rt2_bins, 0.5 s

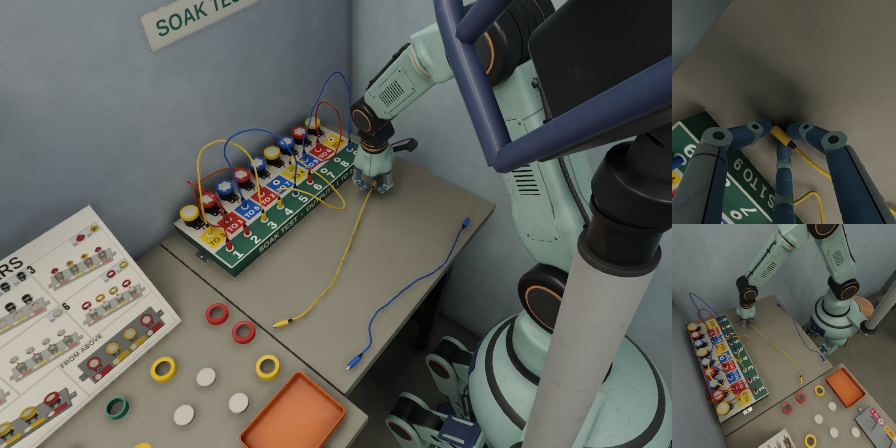R 439 -160 18, 8 -16 -98, -40 90 -18, 18, tips 0 -25 147, 11 6 146, -12 7 148. Base. Camera -1 489 781, 43 -49 -76, -77 -64 -3

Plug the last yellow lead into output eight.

0 128 130 130 64 99 132 223 128 128 128 129 129 130 129 127 125 128 128 128
